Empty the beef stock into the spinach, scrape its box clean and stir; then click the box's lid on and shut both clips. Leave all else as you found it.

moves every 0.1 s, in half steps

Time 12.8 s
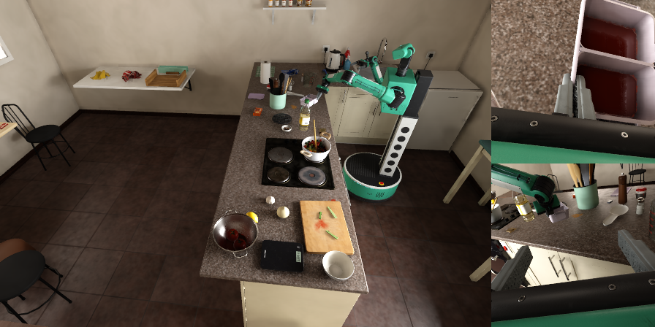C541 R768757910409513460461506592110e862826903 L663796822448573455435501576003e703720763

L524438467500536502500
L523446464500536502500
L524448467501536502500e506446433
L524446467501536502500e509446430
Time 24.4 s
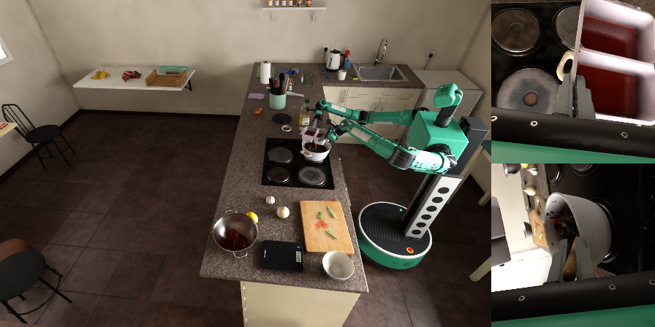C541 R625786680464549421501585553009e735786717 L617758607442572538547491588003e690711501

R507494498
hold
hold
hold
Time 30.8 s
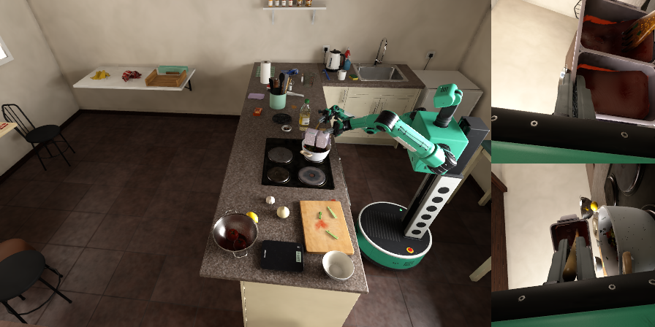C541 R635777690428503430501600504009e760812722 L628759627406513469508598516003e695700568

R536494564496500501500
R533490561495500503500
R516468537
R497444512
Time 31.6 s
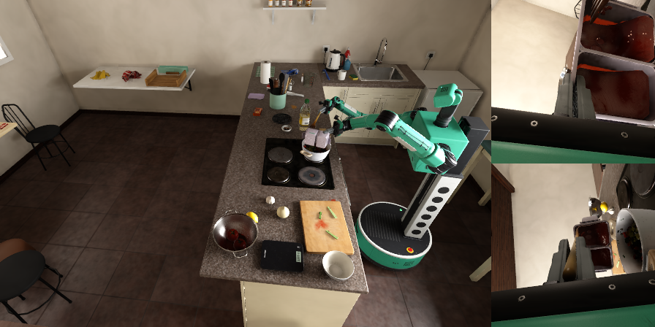C541 R635762698428501430500600501009e757804726 L629759627406512468508598515003e694700568

R460488435
R468504437
R483522461
R497538487500502500500
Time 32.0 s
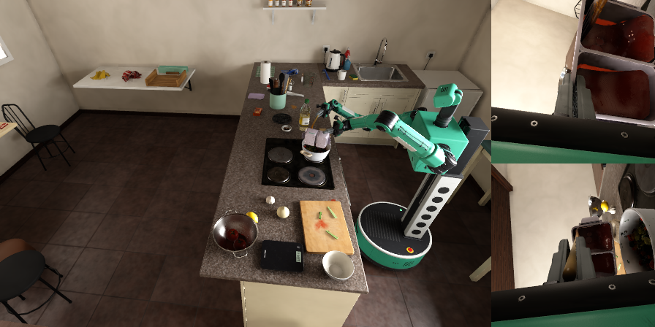C541 R629764688429501430500600501009e751804722 L628760627406513468508598515003e695700568

R503546503502502499500
R503548503
R502548500504502499500
R505544503
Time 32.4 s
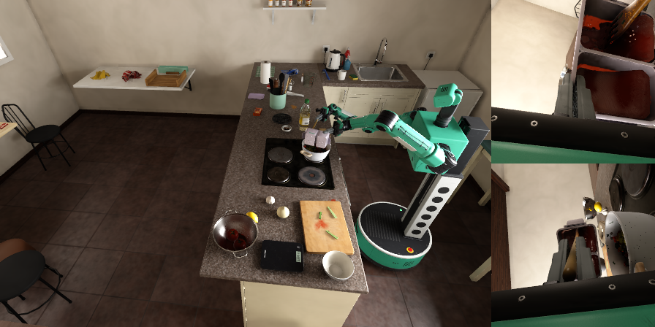C541 R629775689429503430501600503009e754808720 L628759627406512468508599515003e695700568

R519526525
R533506549500502500500e524508512
R541496559498502501500
R541490553495500503500
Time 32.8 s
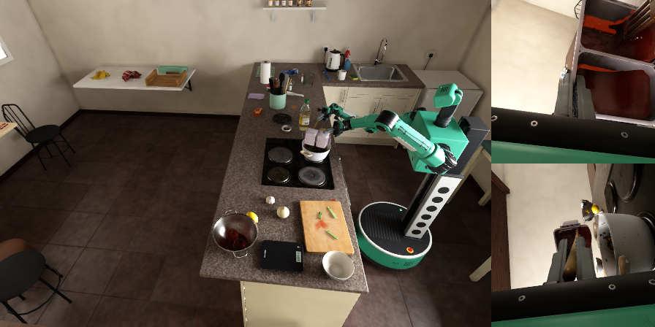C541 R636777699428502431501600502009e760810723 L629759627406512469508598515003e695700568

R535468527
R528444496
R525430481
R523432475
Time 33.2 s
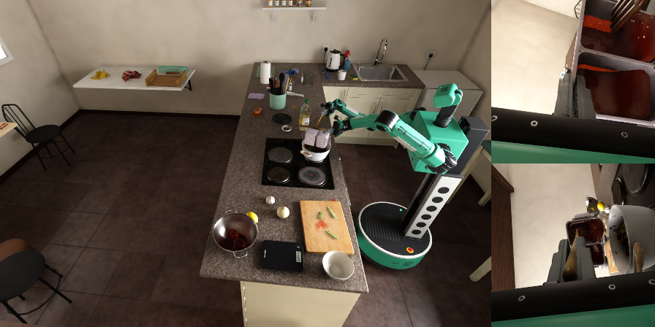C541 R641766700428501431500600502009e763808727 L628759627406513468508598516003e695700568

R509448455
R492468432
R479486425
R477500433e470508472
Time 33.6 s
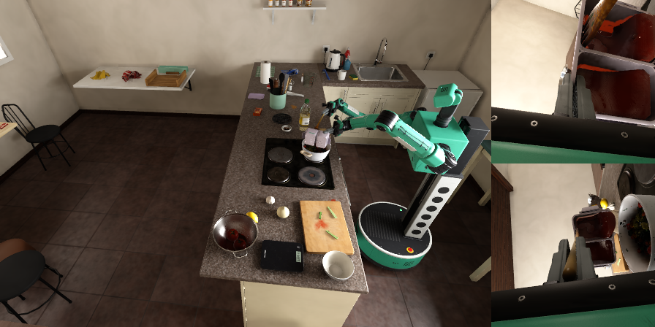C541 R639761687428502431500600502009e760806727 L628759627406512468508598516003e695700568

R488502458
R498498481498498501500
hold
hold
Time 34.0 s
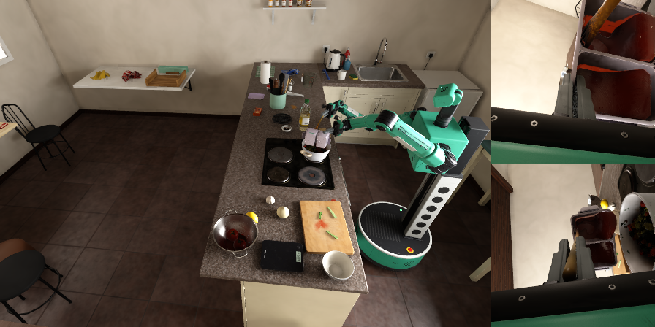C541 R637762684427502432500600502009e758807725 L629759627406512468507599515003e695700568

hold
R503516497
R504536499500498500500
R504550499502498499500
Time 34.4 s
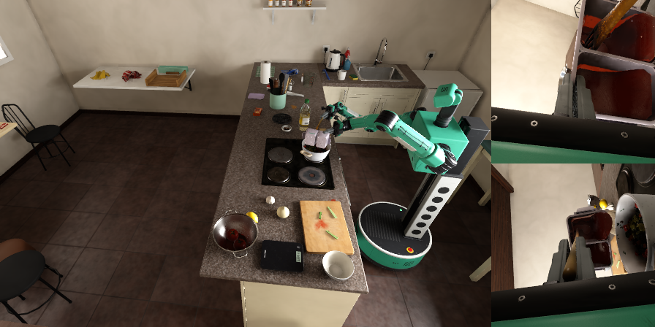C541 R637767684427501432500600501009e759809724 L628760627406513468508598515003e694700568

R504546499505498497500
R504548499
R507546504
R521534526500498502500
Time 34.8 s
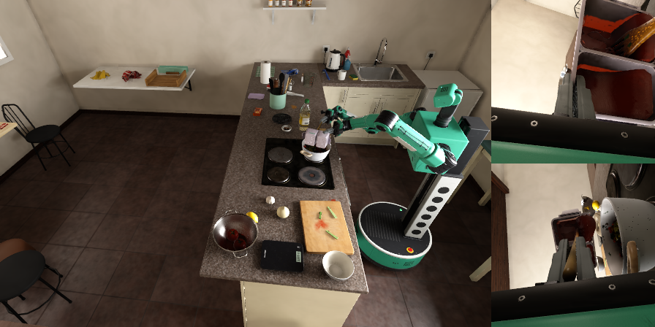C541 R638777686427503432501600503009e763812723 L629759627406513468508598515003e695700568

R535518552493498504500
R542510566488498505500
R538508563488498505500e526520494
R524502537493498504500
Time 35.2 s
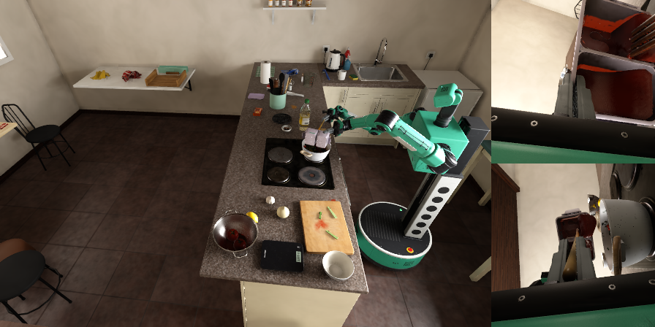C541 R646779699428495431498600496009e770816724 L629759628406512469508598515003e695700568

R509500513
hold
hold
R503496497
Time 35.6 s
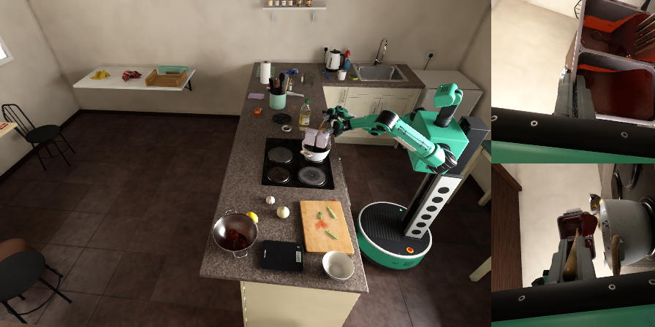C541 R646780699428495431497600495009e771817723 L628759627406513468508598515003e694700568

hold
R503496497
hold
R501496496
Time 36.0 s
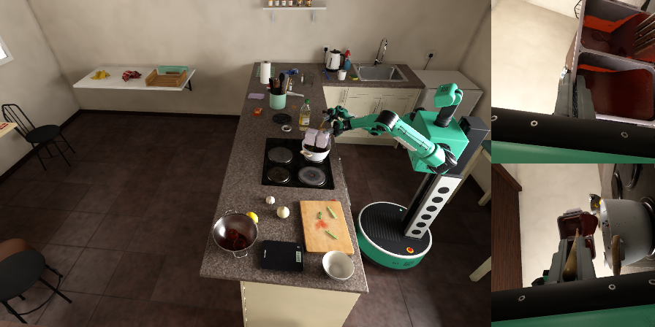C541 R646780699428495431497600495009e771817723 L628759627406512468508598515003e694700568

hold
hold
hold
hold
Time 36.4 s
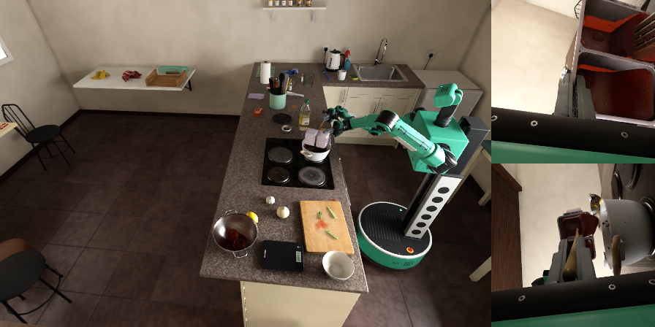C541 R646779699428495431497600495009e771817723 L628759627406512468508598515003e694700568

hold
hold
hold
hold
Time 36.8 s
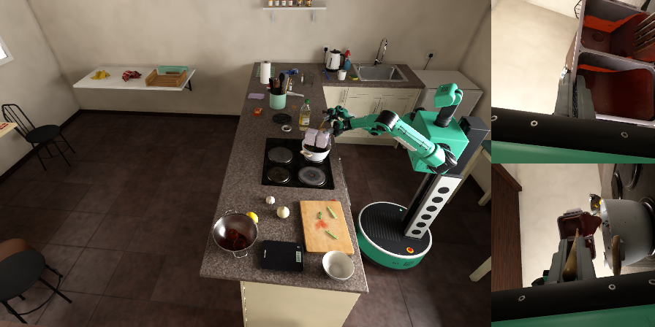C541 R646779699428495431497600495009e771817723 L628759627406512468508598515003e694700568

hold
hold
hold
hold
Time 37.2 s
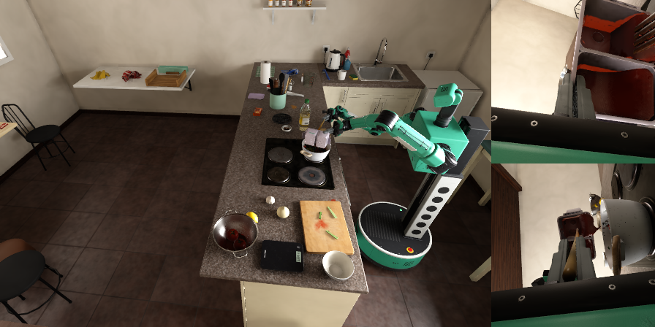C541 R646779699428495431497600495009e771817723 L628759627406512468508598515003e694700568

R521504480493500504500
R541512467486500507500
R549518458482500508500
R541512456484500508500
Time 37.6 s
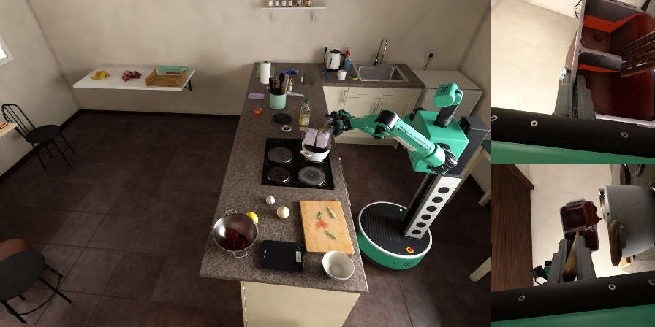C541 R654782693428485432493599485009e777824719 L629759627406512468508598515003e694700568

R504504439486500509500
R468488427490500508500
R455480423491498504500
R466478438493500502500
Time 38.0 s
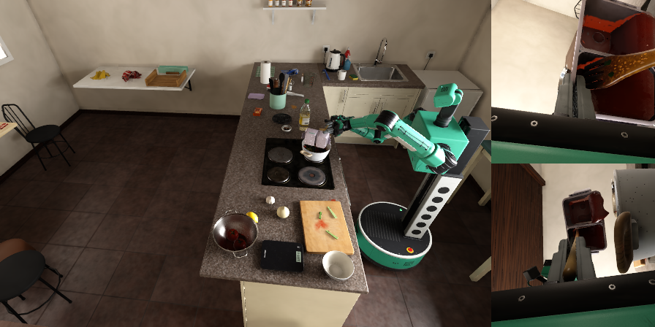C541 R648781679430477433489597478009e773829711 L628760627406513468508598516003e694700568

R487480470505502497500e475490500
R502484499518502492500e495470540
R508490510526502488500e500456560
R506494508528502486500
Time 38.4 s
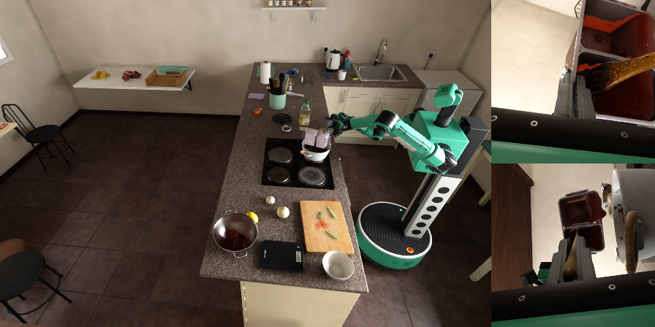C541 R648778679429488431494599489009e771824715 L628759627406512468508599515003e694700568

R503492503530502485500
R505492505528502486500
R519494525
R534496547
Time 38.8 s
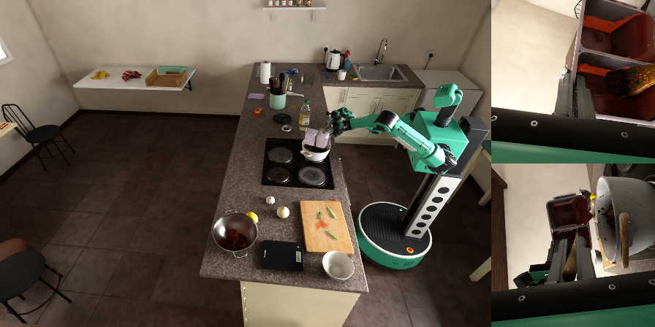C541 R650777683428503431501600503009e772815726 L628759627406512469508598516003e695700568

R541494561498500501500
R538496556493500502500
R527508531486500507500
R516522502479500511500
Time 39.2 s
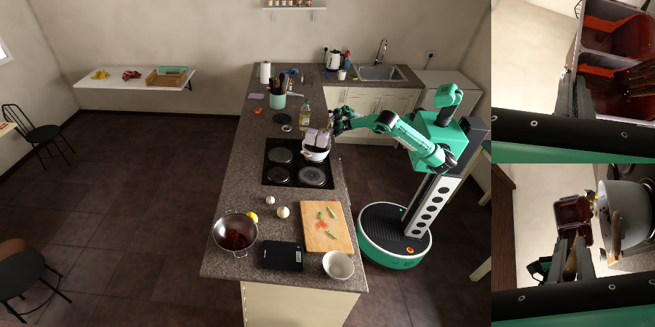C541 R657778693428496431498600496009e780817728 L629759627406512468508599515003e695700568

R508530485474500512500
R502526476474500512500
R487510452481500510500
R470494427488500507500e462528446
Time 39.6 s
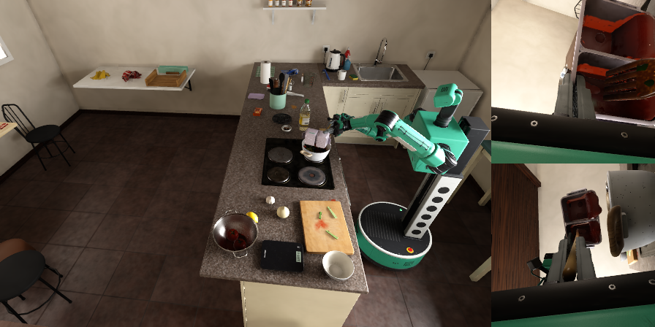C541 R655782686429480433490598481009e781828716 L629759627406512468508598515003e694700568

R465480422490500506500e454516454
R472476436e460508468
R490480467507500498500
R503486497518500492500
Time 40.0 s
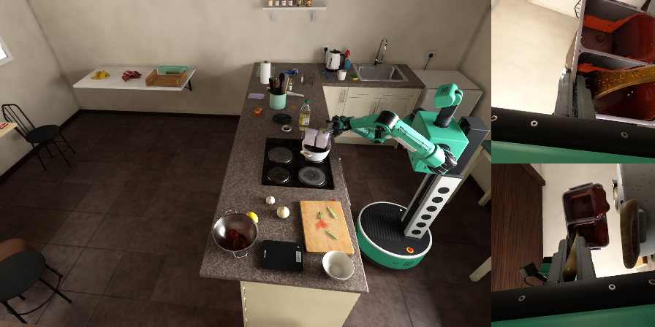C541 R650779676429479433490598481009e774829711 L628760627406512468508598515003e694701568

R508490510526500488500
R508492508528500484500
R506490501530498485500
R505492503528498488500
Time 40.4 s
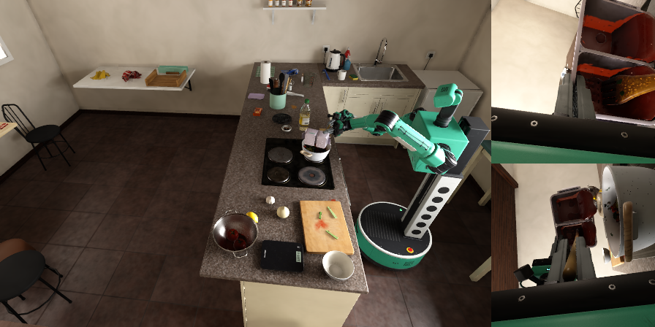C541 R651777678428496431498600496009e775819724 L628759627406512468508599515003e694701568

R515494524516500492500
R527494550505500497500
R536494564498500501500
R535496560495500505500
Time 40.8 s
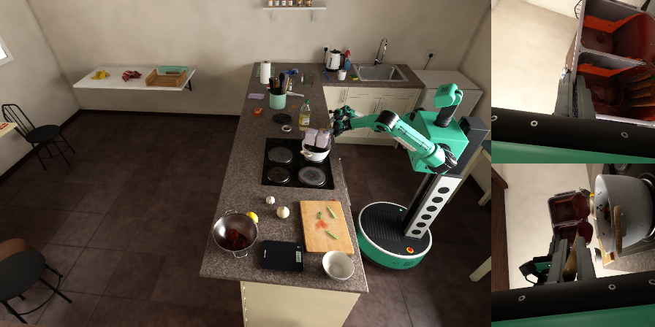C541 R657777689428502431501600502009e779814730 L629759628406512468508598515003e695700568

R523510532486500507500
R511522505479500511500
R503530486474500512500
R501526478474500512500
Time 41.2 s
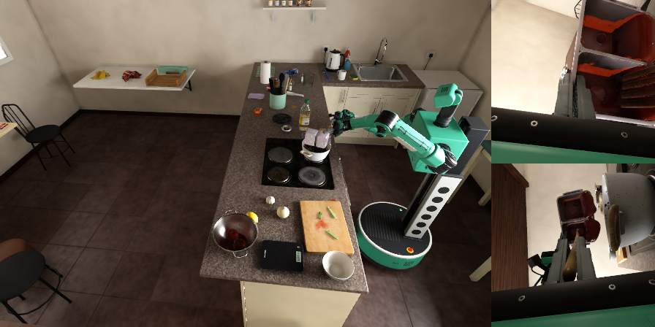C541 R659782690428487431494599488009e784822724 L628759627406512468508598515003e694700568

R494512449479500509500e485550433
R482492422486500507500
R475478416490500506500
R476476430493500504500
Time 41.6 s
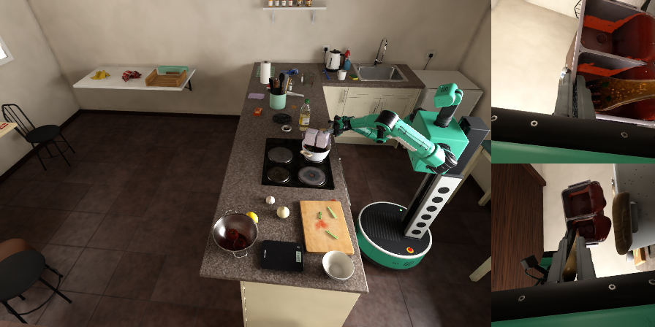C541 R654780676428476434489597478009e780830712 L629759627406512468508598515003e694700568

R487484460
R498492483
hold
hold
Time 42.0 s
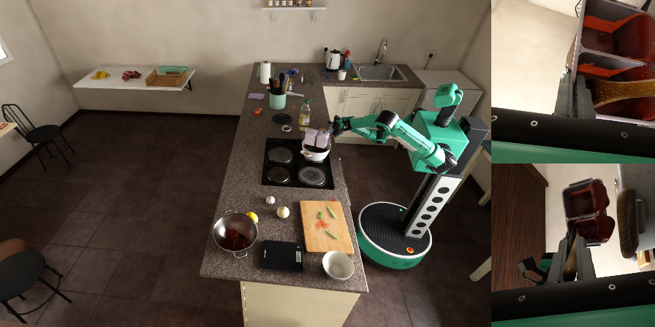C541 R653780674428476435488597477009e778830711 L628759627406512468508599515003e694700568

hold
R506492499511496497500
R509490504521496491500
R510490509528496488500
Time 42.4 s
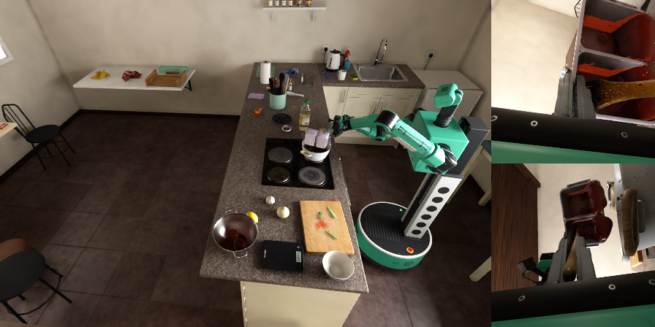C541 R654778675427483433492598484009e778827716 L628760627406513468508598515003e694700568

R509492506530496487500
R508492502530496487500
R509492504528496486500
R518494529
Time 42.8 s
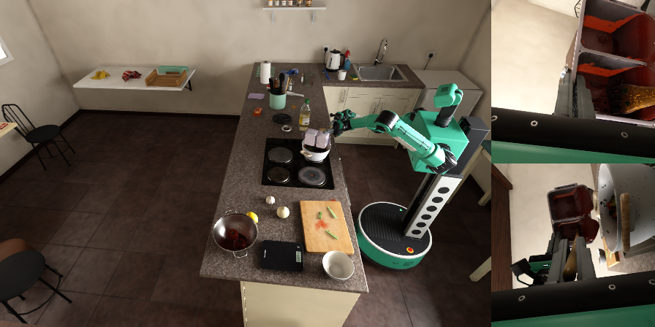C541 R655777677427502432501600502009e778816728 L629760627406513468508599515003e694700568

R530494563e524488520
R536496581498498501500
R535496578 L504496499499500504500
R522500555495500503500 L508494508486500509500
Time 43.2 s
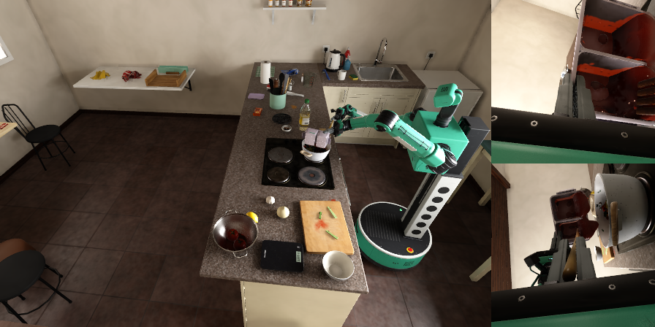C541 R662777693428502431500600502009e785814732 L629759628406511468507599514003e695700568

R511504531493500504500 L514492518474500514500
R502508517492500506500 L516492527467500519500
R503510515492500506500 L516494527465500518500e510528552
R503508515493500504500 L518496527465500518500e502536544
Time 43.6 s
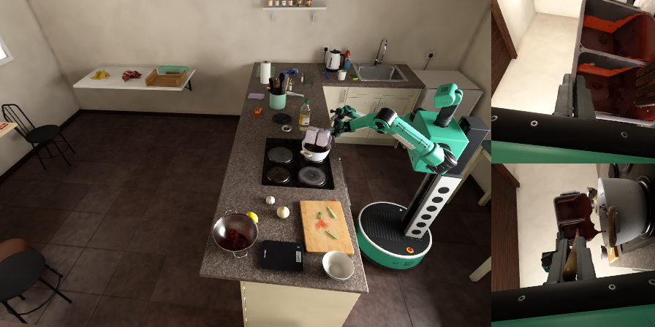C541 R662779698428495431497600496009e787817730 L632759634406492468495599490003e698703579

R503508513493500504500 L517496525467500519500e504534542
R501508513493500504500 L517498525467500519500e503536540
R503508513493500504500 L518498527464500520500e502540535
R503506513493500504500 L518500527465500518500e495544528
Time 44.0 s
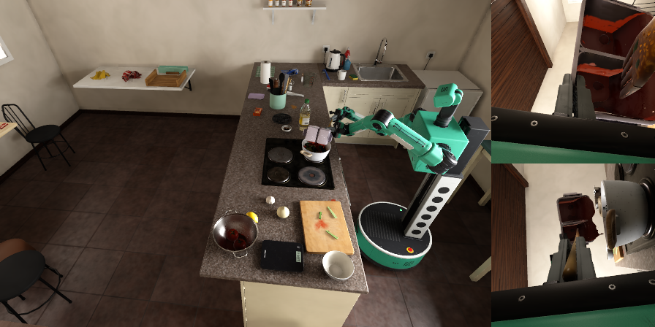C541 R662781701428489431494599491009e787820727 L635759640408472473482592466003e698710586

R501508513493500504500 L517500525467500519500e499538529
R501504506495500503500 L509500513479500511500
L505498503
L503496497
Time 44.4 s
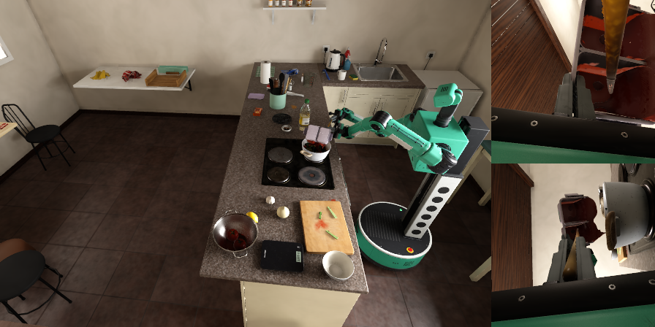C541 R662782703429486431492599488009e787822724 L636759643410463477477586454003e698714589

R503496497 L503496497500500502500
hold
hold
L501496496
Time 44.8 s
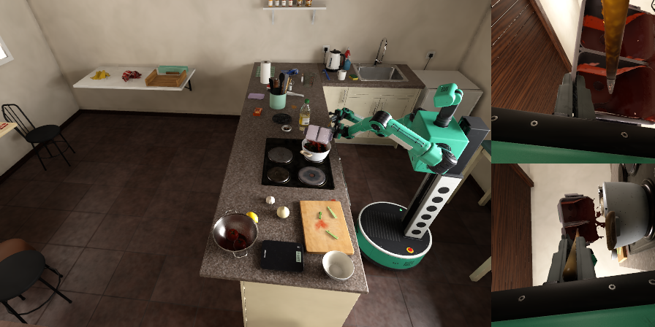C541 R662782703429486431492599488009e787822724 L636759643410463477477586454003e699714590

hold
hold
hold
hold
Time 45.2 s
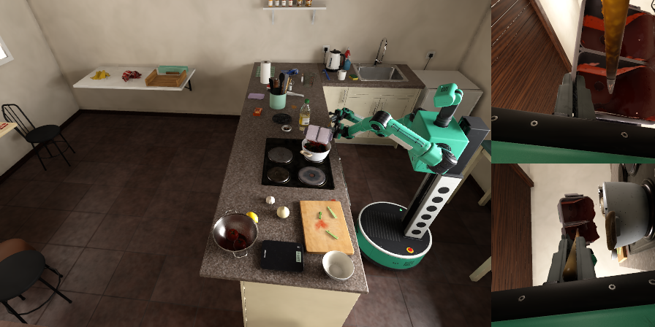C541 R662782703429486431492599488009e787822724 L636759643410463477477586454003e699714589

hold
hold
hold
hold
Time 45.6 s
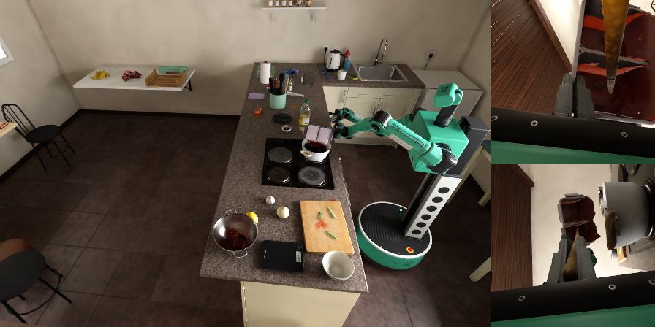C541 R662782703429486431492599488009e787822724 L636759643410463477477586454003e699714589

hold
hold
hold
hold
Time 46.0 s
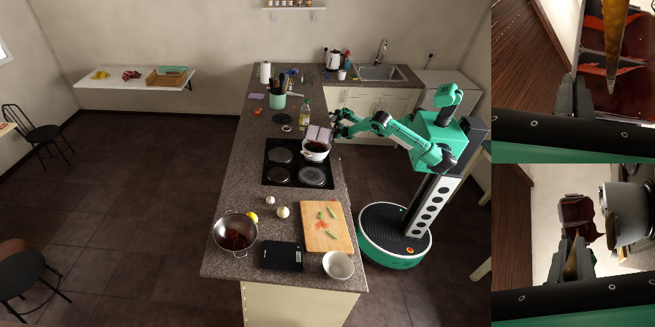C541 R662782703429486431492599488009e787822724 L636759643410463477477586454003e699714589

hold
hold
hold
hold
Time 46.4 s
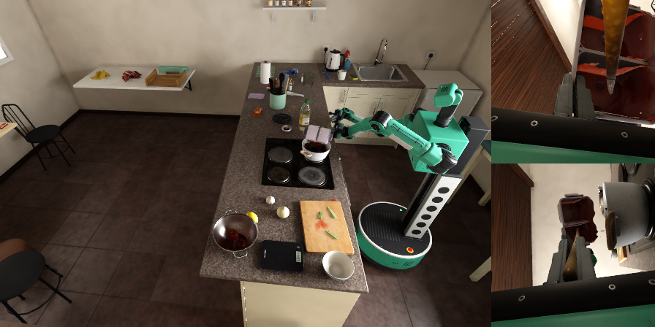C541 R662782703429486431492599488009e787822724 L636759643410463477477586454003e699714589

hold
hold
hold
hold
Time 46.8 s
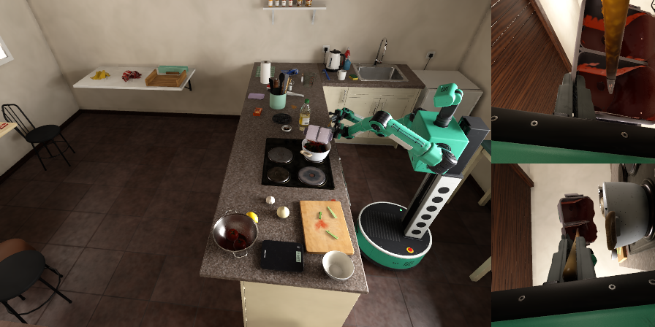C541 R662782703429486431492599488009e787822724 L636759643410463477477586454003e699714589

hold
hold
hold
hold
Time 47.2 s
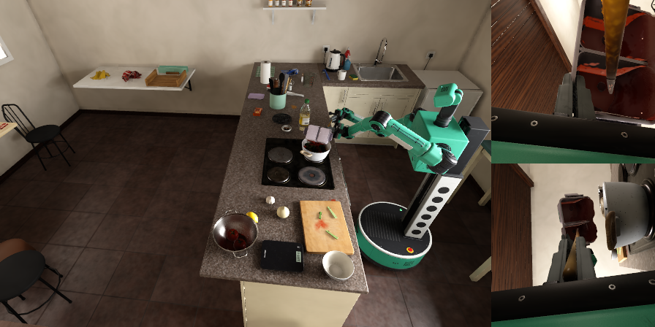C541 R662782703429486431492599488009e787822724 L636759643410463477477586454003e699714589

hold
hold
hold
hold
